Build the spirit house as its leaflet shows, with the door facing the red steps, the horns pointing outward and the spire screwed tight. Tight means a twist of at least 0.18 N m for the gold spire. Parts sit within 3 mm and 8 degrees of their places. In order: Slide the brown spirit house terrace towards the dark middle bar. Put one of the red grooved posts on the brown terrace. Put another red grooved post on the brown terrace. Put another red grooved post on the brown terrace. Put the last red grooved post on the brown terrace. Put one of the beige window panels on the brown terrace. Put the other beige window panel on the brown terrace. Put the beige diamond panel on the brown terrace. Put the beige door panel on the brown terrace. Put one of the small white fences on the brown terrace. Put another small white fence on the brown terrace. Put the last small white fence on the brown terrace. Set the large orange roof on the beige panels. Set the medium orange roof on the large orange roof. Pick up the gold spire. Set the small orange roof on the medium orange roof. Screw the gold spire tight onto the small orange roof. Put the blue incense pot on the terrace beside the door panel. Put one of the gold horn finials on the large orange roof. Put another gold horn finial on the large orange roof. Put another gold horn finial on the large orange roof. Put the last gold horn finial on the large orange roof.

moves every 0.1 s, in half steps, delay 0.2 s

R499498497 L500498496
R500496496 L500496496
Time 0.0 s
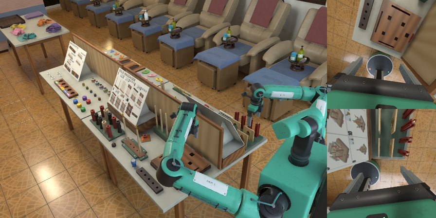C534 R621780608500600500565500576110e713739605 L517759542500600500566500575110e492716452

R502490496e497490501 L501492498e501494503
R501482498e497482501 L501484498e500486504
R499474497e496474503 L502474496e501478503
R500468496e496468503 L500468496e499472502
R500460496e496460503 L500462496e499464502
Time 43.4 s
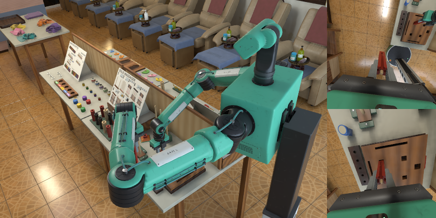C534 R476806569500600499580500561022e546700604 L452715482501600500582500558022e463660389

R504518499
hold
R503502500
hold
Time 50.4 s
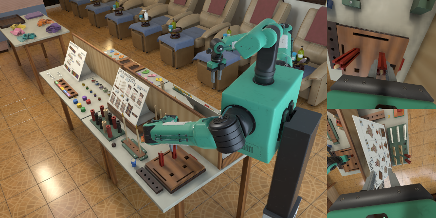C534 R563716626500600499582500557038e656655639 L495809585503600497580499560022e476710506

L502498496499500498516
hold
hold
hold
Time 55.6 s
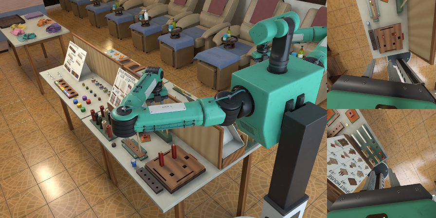C534 R650716647500600499599500515038e734655620 L487715569500600499599500515038e454660476

L500498496 B501472438
B501476448
B501481459
B501487471
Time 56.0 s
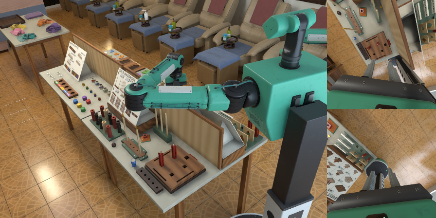C534 R684716645499600500600501498038e764655602 L511714596500600499600500498038e462660512

B501493484
hold
hold
hold
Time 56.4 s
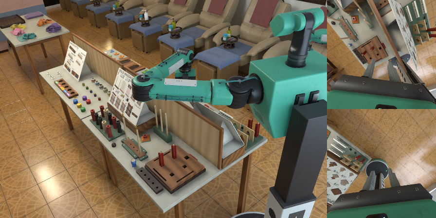C534 R692716643499600500600501493038e772655596 L517714602500600499600500494038e466660523

hold
hold
hold
L521510506500496500506
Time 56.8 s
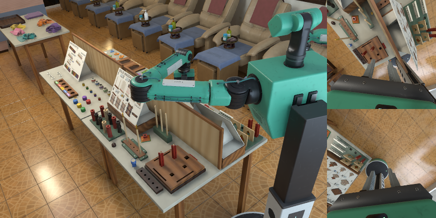C534 R691715643500600500600500493038e772655596 L516715601500600499600500494038e466660523

L538526512500492500500
L561542521500490500500
L578550527500488500500
L587556530500486500500
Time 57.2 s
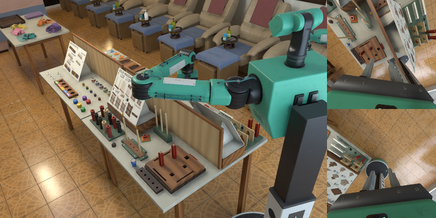C534 R691715643500600500600500493038e772655596 L523720604500600499600500499044e467660530

L589556531502484501500e530504602
L589556531502484501500e533506600
L587554530501486498500e541514600
L587556530501486498500
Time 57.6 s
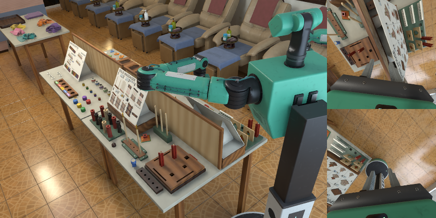C534 R691716643500600500600500494038e772655596 L542732611499600499599501510044e472661552

L585556529502484501500
L585556529502484501500
L585556529502486499500
L585556529501486498500e565534580
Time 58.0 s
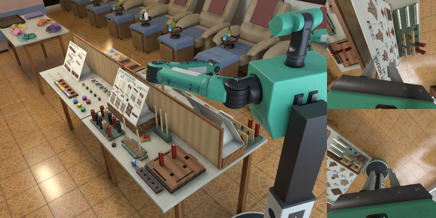C534 R691715643500600500600500494038e772655596 L561744618499600499598501521044e483667572

L585556529500484500500e572536578
L585556531502484501500e578540573
L585556531502486499500e574544562
L585556531502486499500e578544556
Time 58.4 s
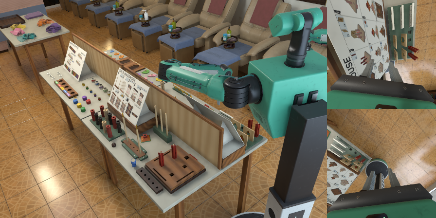C534 R691716643500600500600500493038e772655596 L582759626499600499594501533044e498675589

L585556529502484499500
L585556529502484501500
L585556529500486500500
L583556531501486498500e592544535
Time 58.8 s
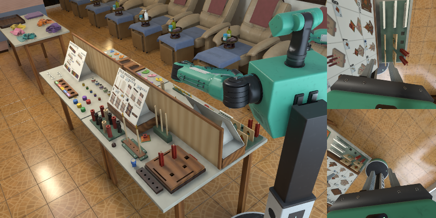C534 R691716643500600500600500493038e772655596 L598770633499600500590501543044e516685600

L583556531502484499500e592542529
L583554531502484499500
L581558530502486501500
L571566528502488501500
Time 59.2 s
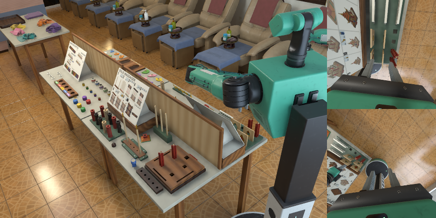C534 R691716643500600500600500493038e772655596 L619783640500600499584501554044e535695606

L560572523502488499500
L534562511
L512546503e535526495
L498524499
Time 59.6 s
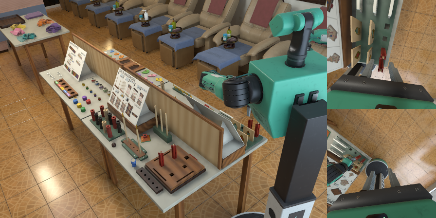C534 R692716643500600500600500493038e772655596 L630797645500600500581500559044e552706606

hold
L496500499500500500500
L498498499
hold
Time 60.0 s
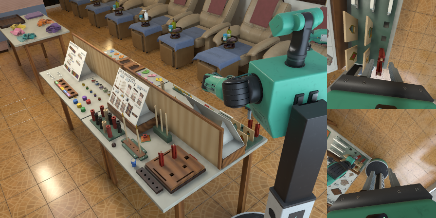C534 R691715643500600500600500494038e771655596 L630800645500600500581500559044e553707606

hold
hold
L496516499
L494534498501500498500
